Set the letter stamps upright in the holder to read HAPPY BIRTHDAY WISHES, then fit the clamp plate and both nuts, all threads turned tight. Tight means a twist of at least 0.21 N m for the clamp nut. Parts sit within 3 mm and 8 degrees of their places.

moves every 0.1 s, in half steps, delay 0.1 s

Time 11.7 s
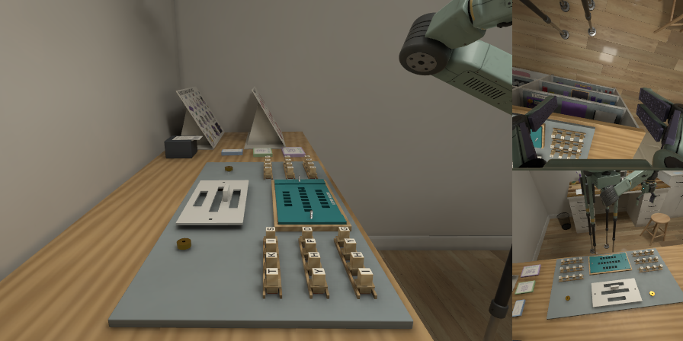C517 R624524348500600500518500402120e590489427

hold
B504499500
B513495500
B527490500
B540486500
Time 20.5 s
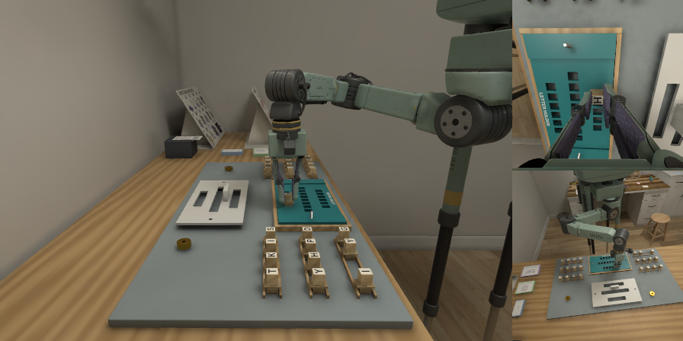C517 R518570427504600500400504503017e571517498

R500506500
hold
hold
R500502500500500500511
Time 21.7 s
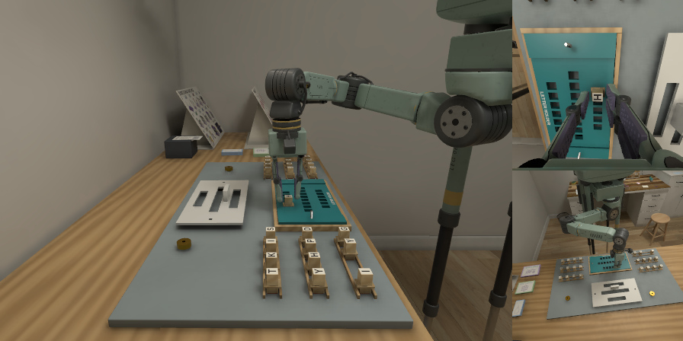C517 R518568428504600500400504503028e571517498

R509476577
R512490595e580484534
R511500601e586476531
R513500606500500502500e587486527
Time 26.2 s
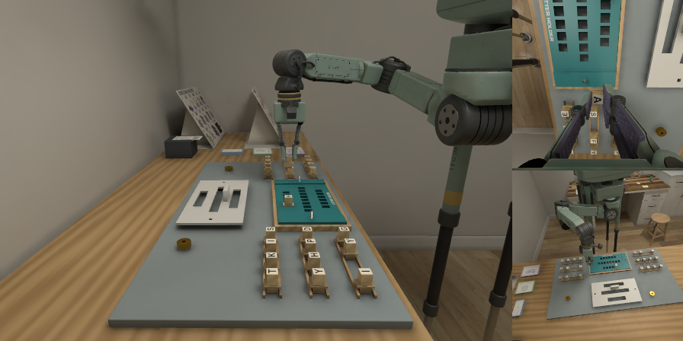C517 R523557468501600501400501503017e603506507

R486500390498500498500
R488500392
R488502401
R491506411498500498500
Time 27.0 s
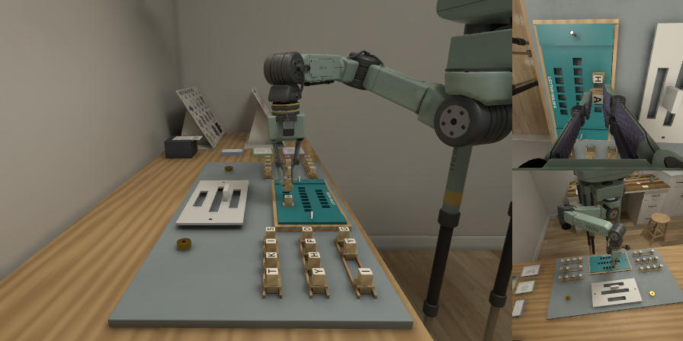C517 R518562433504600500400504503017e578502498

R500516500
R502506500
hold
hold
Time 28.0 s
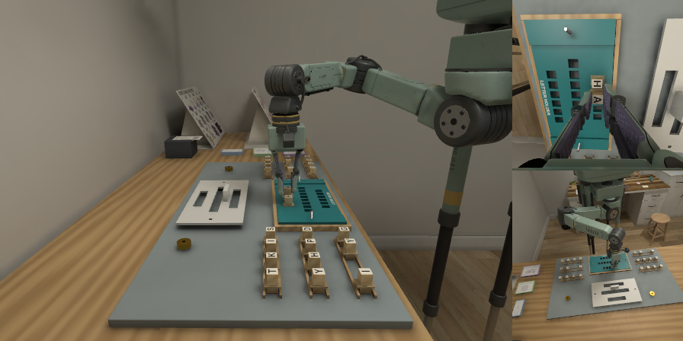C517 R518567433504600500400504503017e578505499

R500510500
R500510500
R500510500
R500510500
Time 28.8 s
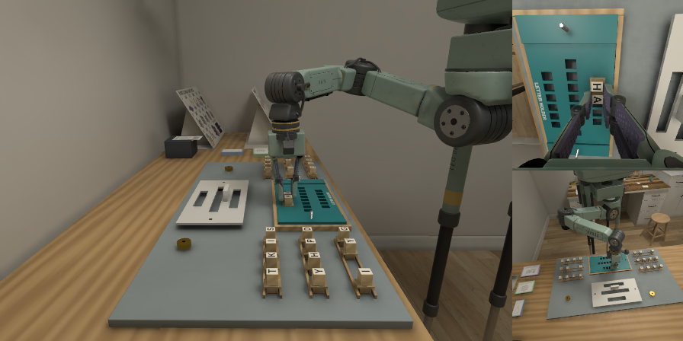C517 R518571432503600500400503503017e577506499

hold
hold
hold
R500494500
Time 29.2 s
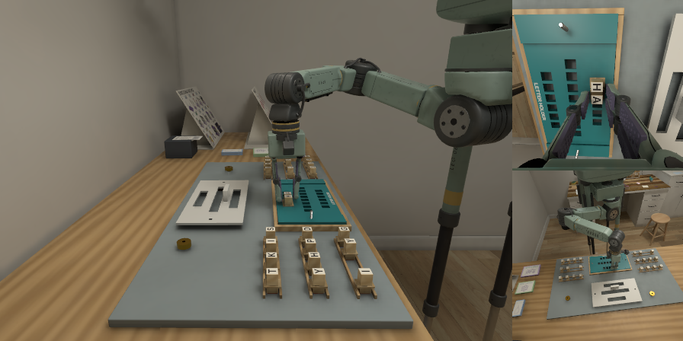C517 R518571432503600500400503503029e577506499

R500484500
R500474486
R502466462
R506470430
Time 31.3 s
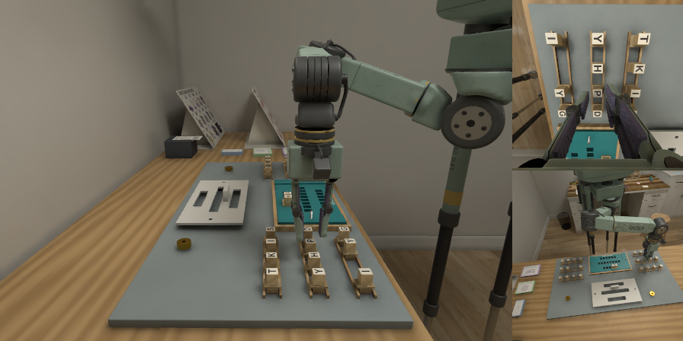C517 R523566375500600500400500503028e542496463

R500532500
R500524500
hold
R500502500
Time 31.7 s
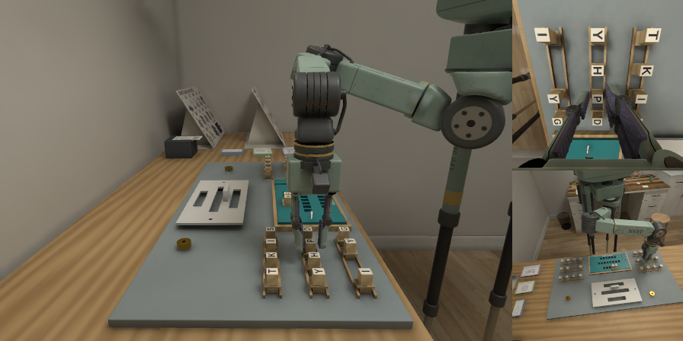C517 R523571375500600500400500503028e541499463

R500500500500500500485
hold
hold
hold
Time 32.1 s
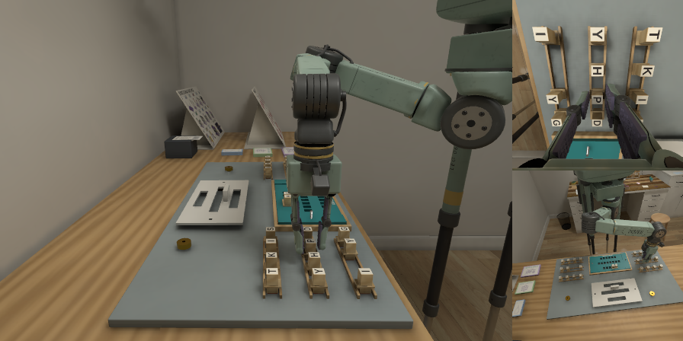C517 R523571375500600500400500503024e541499463

hold
hold
R500500500500500500494
hold
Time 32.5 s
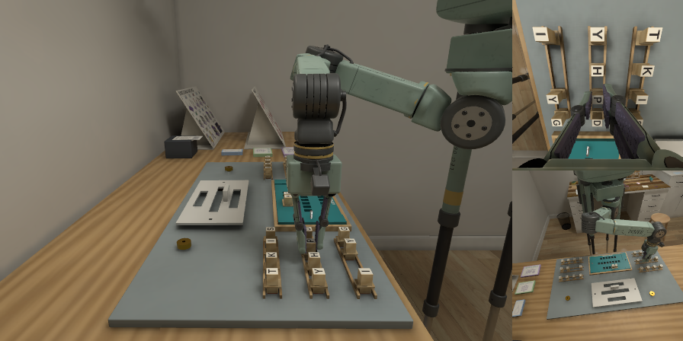C517 R523571375500600500400500503017e541499463

hold
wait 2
R500490500
R500476502
R499452508e509488508
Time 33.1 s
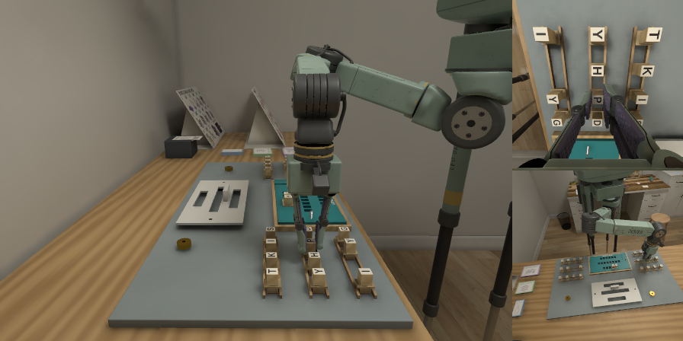C517 R523571375500600500400500503017e541499463

R499436518e509506520
R497444544e522510540
R494462572e539506559
R493482592e551508571
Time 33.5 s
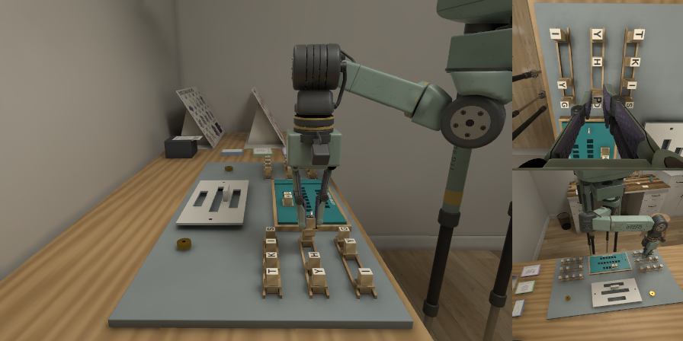C517 R522560379500600500400500503017e544499468

R493494600
R493500602500500498500
R491500602501500496500
R493500602
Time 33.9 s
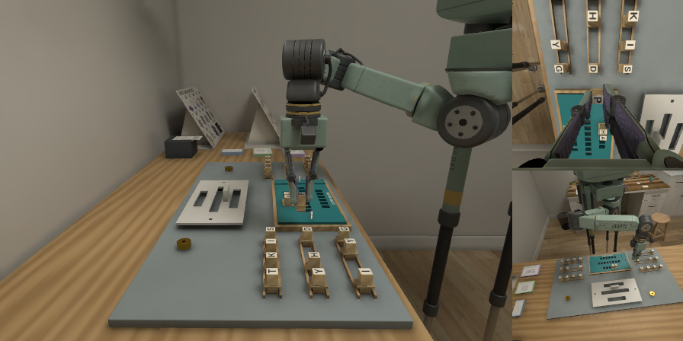C517 R521557399500600499400500503017e556501483

R493502600e569498550
R493502600502500498500e569498546
R492500598e562504539
R493502592
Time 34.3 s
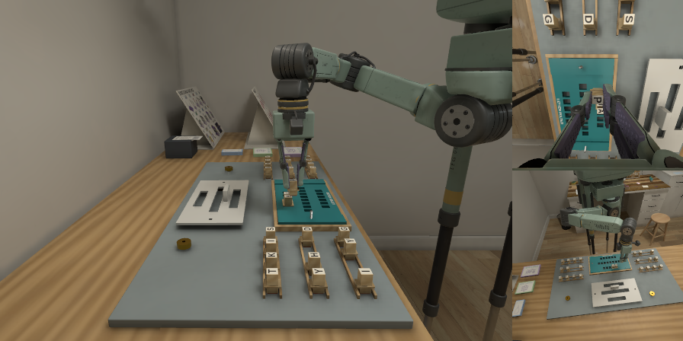C517 R520557421502600500400502503017e570503495

R494506582
R495524554
R498540526
R499542506
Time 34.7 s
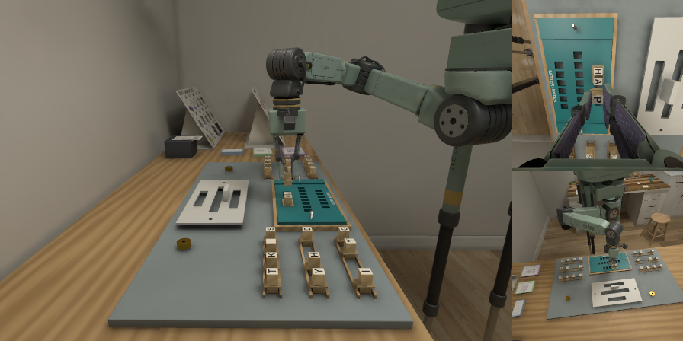C517 R518559437502600500400502503017e581506501

R500532500
R500516500500500500500
hold
hold
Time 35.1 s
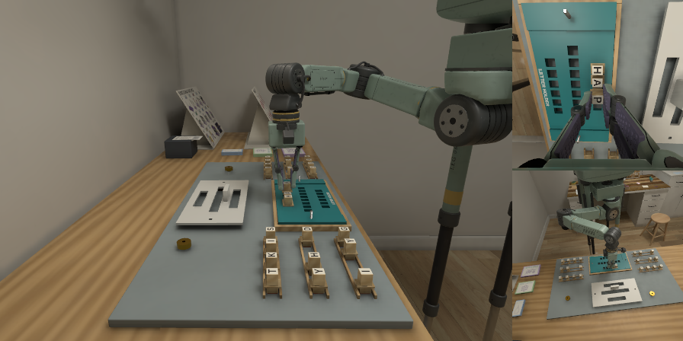C517 R518566438503600500400503503017e581509502

hold
R500500498
R498504498
R498508498
R500510500
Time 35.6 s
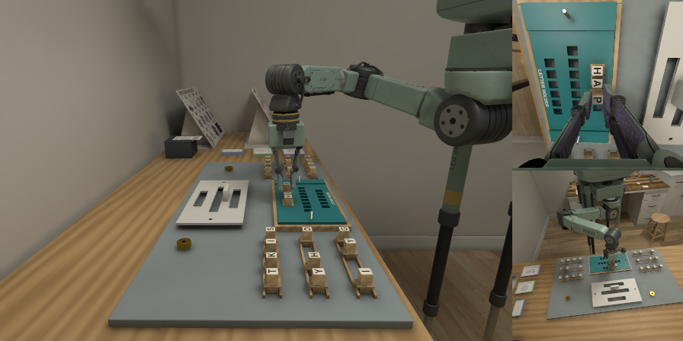C517 R518567438503600500400503503017e581510501

R500510500
R500510500
R500510500
R500510500
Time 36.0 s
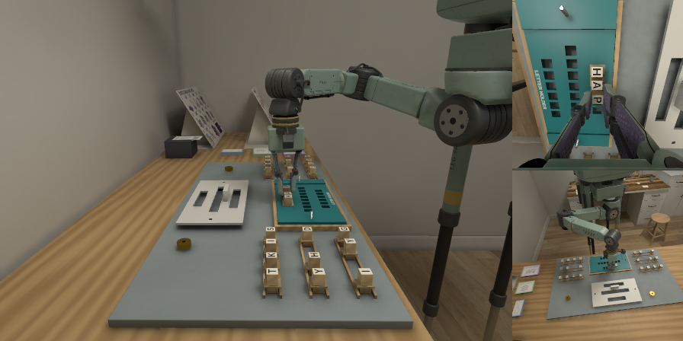C517 R518569438503600500400503503017e580511502

R500510500
R500510500
hold
hold
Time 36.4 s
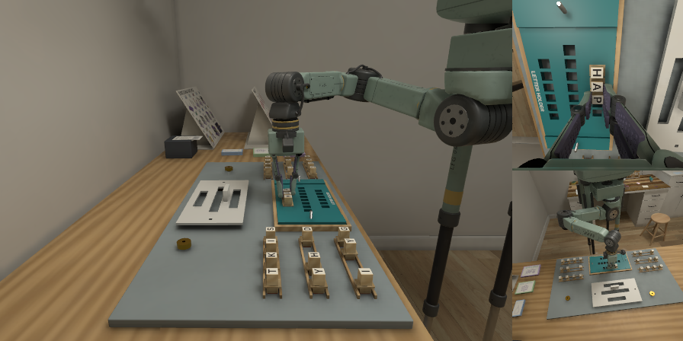C517 R518571438503600500400503503017e580511502

R500502500500500500511
hold
hold
hold
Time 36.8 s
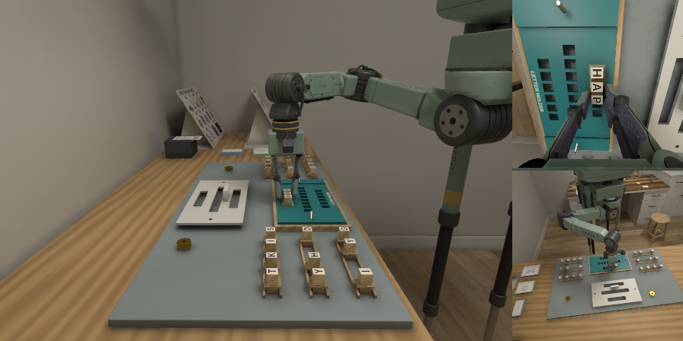C517 R518571438503600500400503503028e580512502

R500498500
R500490500
R499478504
R498468524
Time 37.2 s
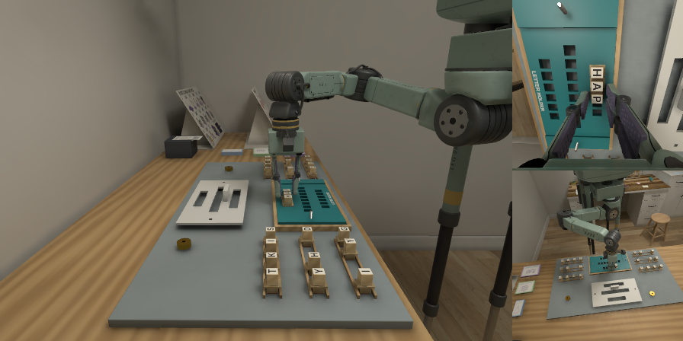C517 R518570438503600500400503503028e580511502

R496466550
R491476578
R490490596
R489500604
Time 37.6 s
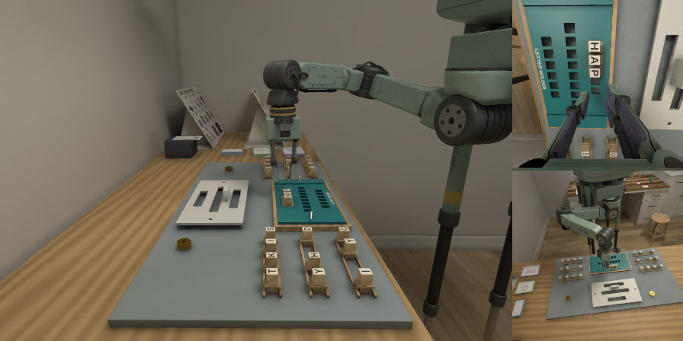C517 R517564450503600500400503503028e586509504

R488502608500500502500
R490500606
R490500606502500502500
R488500608
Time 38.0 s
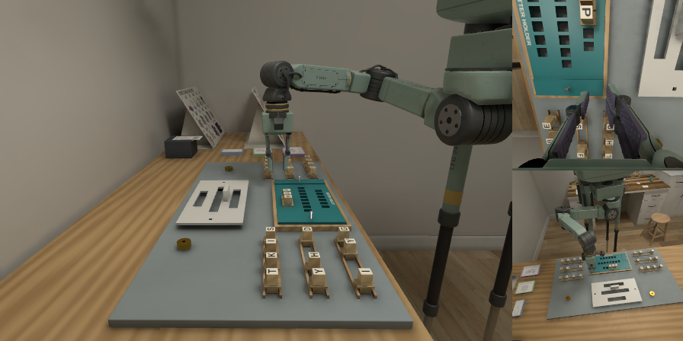C517 R515564472502600499400502503028e596512507

R488502608502500502500
R488500606
R490500606502500502500
R489500604
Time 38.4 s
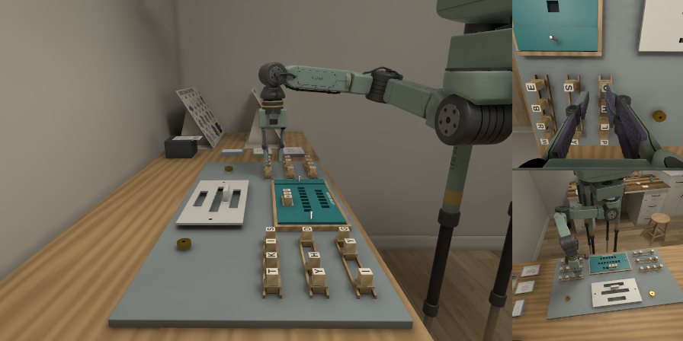C517 R513564494501600499400501503028e601514508

R488500606
R489500600
R491502592
R493504568
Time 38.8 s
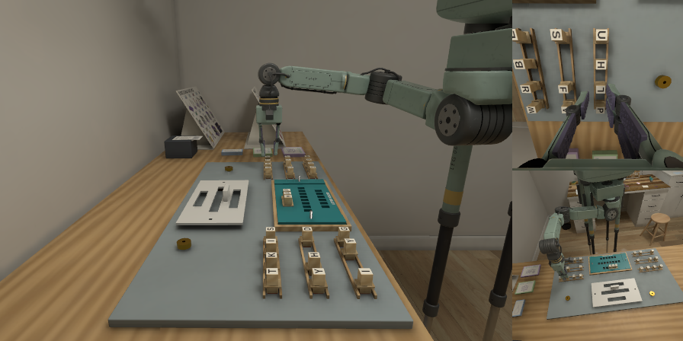C517 R511564516500600499400500503028e600514508

R494506536
R496504513
hold
hold
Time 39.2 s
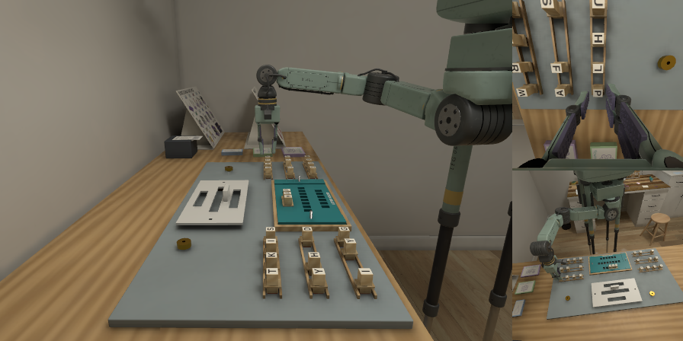C517 R510565523500600500400500503028e598515508

hold
R500508500
R500516500
R498528500
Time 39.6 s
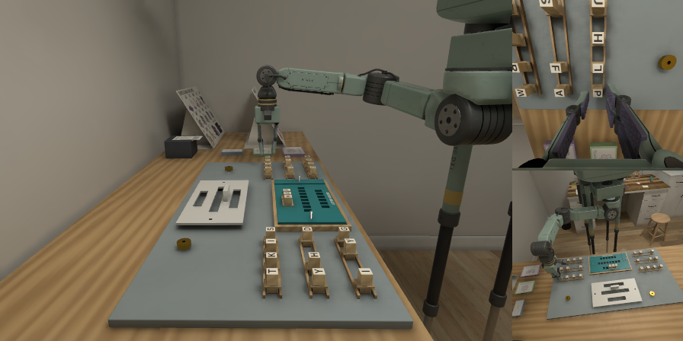C517 R510566523500600500400500503028e598515508

R498530500
R500522498
R500510500
hold
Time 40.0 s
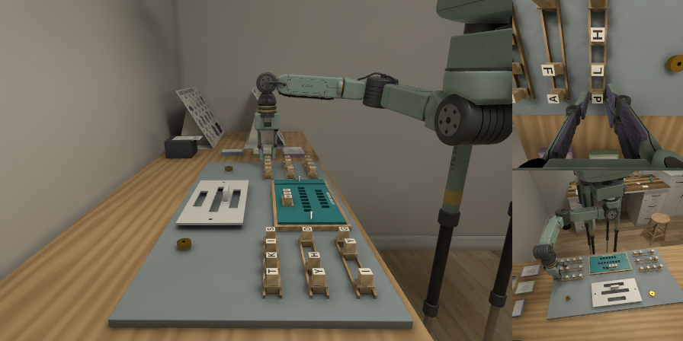C517 R510571523500600500400500503028e598518508

hold
hold
R500500500500500500486
hold
hold
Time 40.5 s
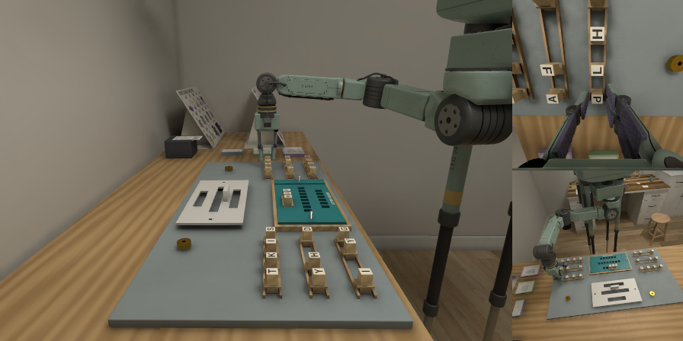C517 R510571523500600500400500503028e598518508

hold
R500500500500500500494
hold
hold
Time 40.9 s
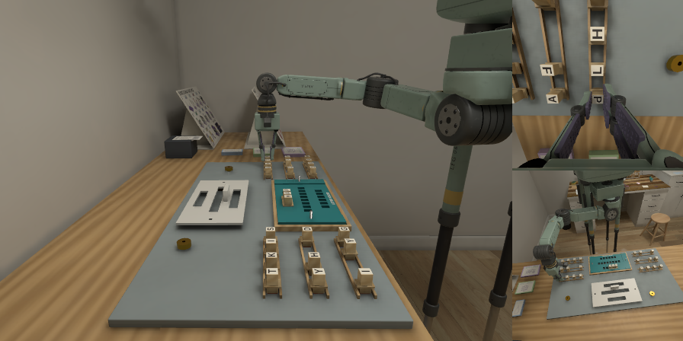C517 R510571523500600500400500503017e598518508

hold
R500490500
R500476498
R501452492
R503434480
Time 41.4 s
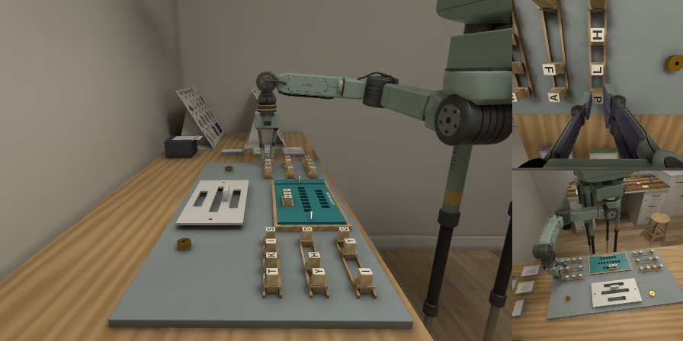C517 R510569523500600500400500503017e598517508

R506442450
R509460420
R510484402
R512494392
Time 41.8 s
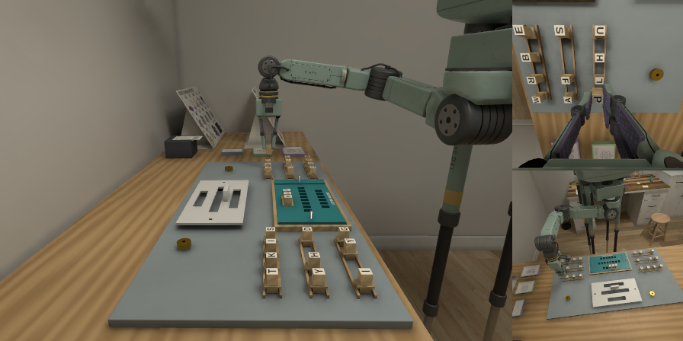C517 R511558514500600501400500503017e600511508

R513500389498500498500
R513502389
R511502388498500498500
R512500391498500498500
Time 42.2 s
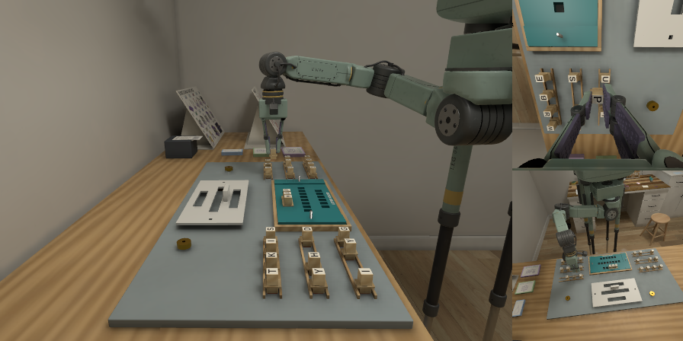C517 R513557491501600501400501503017e601509507

R513500389
R513500387498500498500
R512500391
R512500391498500498500
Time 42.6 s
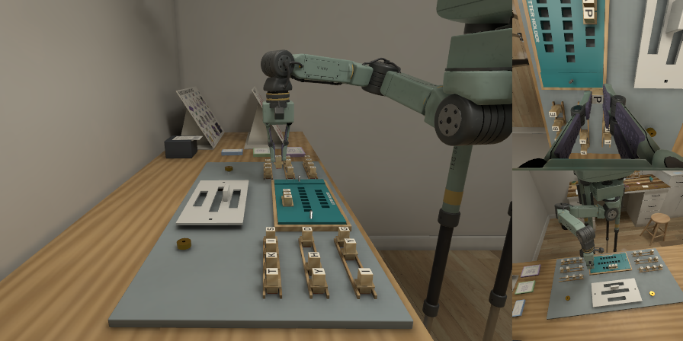C517 R516557468502600501400502503017e596507506

R511502400
R509508410
R506524442
R503540470
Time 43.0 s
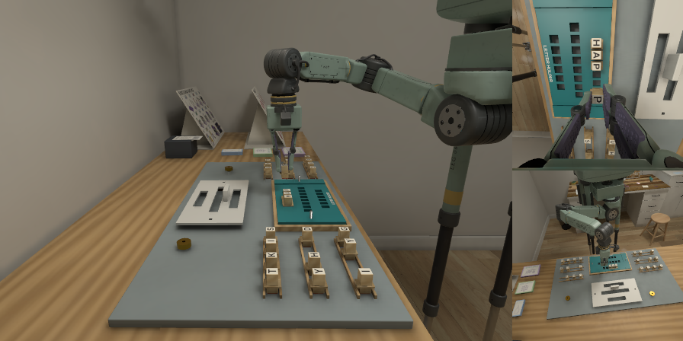C517 R518558447503600501400503503017e587504503

R502542490
R500532500
hold
R500504502
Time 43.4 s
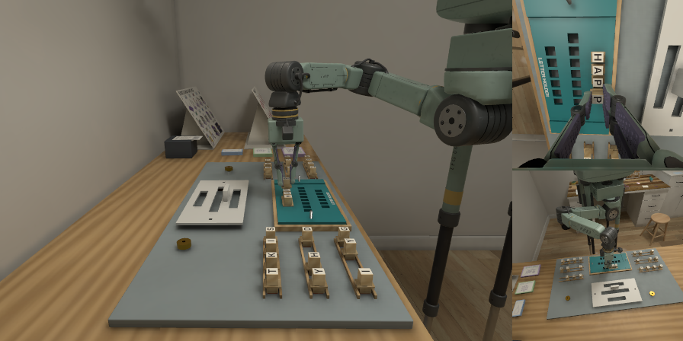C517 R518566443503600500400503503017e585507503

R500500500
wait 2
R500502500
R498506500
R498508500
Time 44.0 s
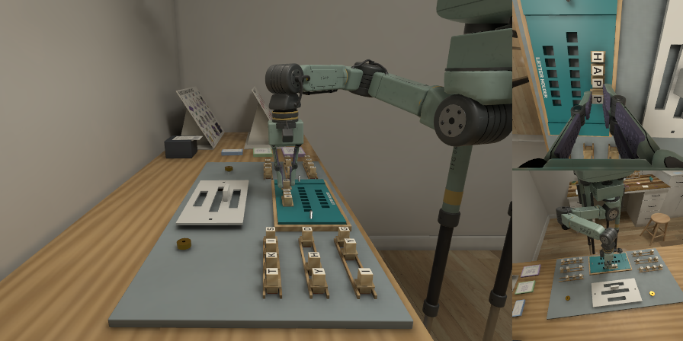C517 R518566443503600500400503503017e585508503

R500510500
R500510500
R500512500
R500510500
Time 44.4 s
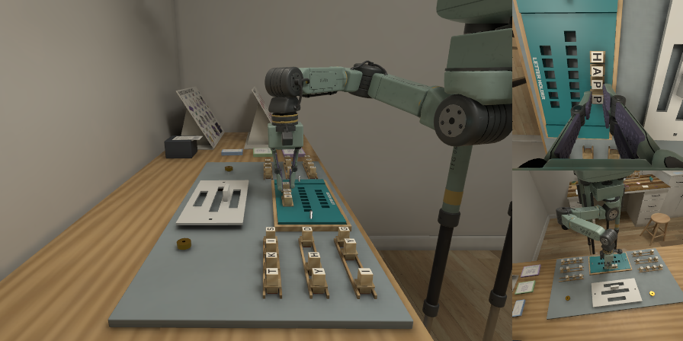C517 R518568443503600500400503503017e584509503

R500510500
R500508500
R500508500e500510502
Re500510502
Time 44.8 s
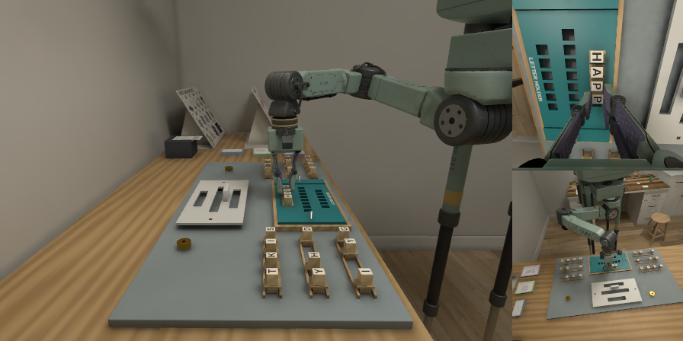C517 R518571443503600500400503503017e584510503

hold
hold
R500502500500500500511
hold
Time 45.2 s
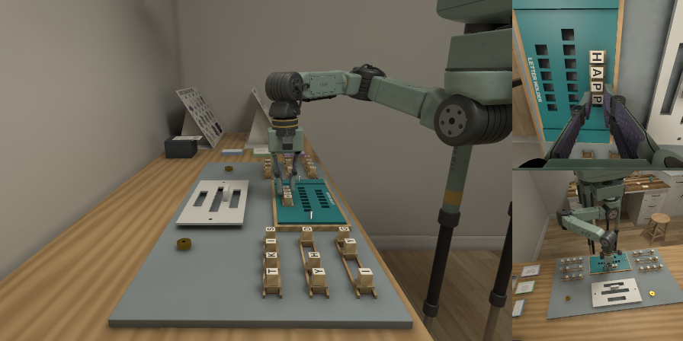C517 R518571443503600500400503503017e584511503

hold
hold
hold
hold
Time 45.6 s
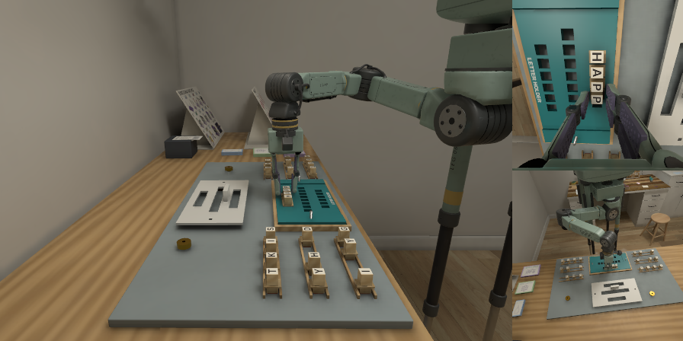C517 R518571443503600500400503503028e584511503

R500494500
R500484498
R500474486
R502466464
R503472436
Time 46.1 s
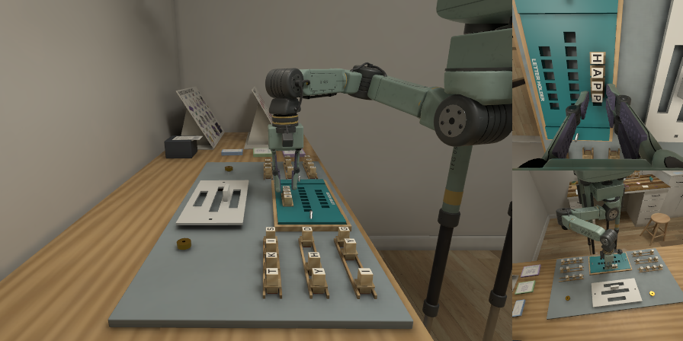C517 R518568442502600500400502503028e584509503

R503484407
R504496391
R507500388
R507502388
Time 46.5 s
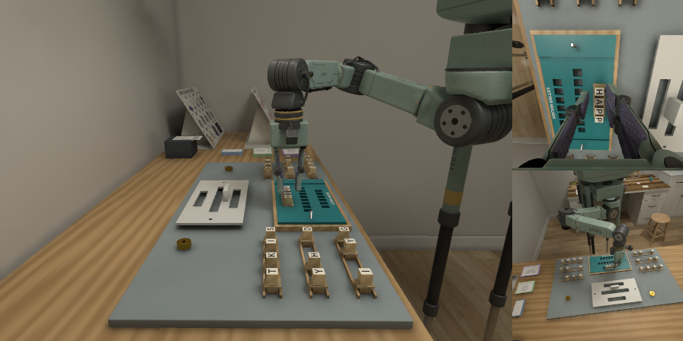C517 R519564425503600500400503503028e572505496

R505500385500500502500
R505500385
R505500385497500504500
R505500385
